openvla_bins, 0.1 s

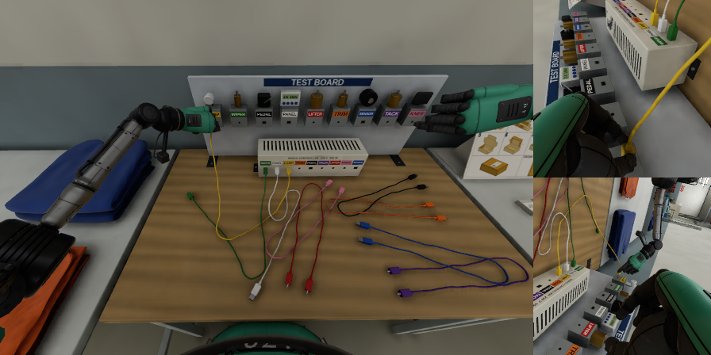R 354 -122 418, -27 -25 93, -93 30 -19, 12, tips 15 28 124, 16 66 126, 6 44 74, -10 40 66, -22 39 60. L -189 -169 655, 1 -18 98, -100 2 1, 2, tips 15 -35 124, 16 -59 125, 7 -45 63, -10 -43 56, -22 -42 51. Base. Head 0 43. Camera 566, 0 -69 -73

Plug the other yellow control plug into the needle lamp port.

128 128 128 128 128 128 30 128 128 128 128 128 128 128 128 128 128 128 128 128 128 128 128 127 130 127 128 128 0 128 128 128 128 128 128 128 128 128 128 128 128 128 128 128 128 128 128 128 128
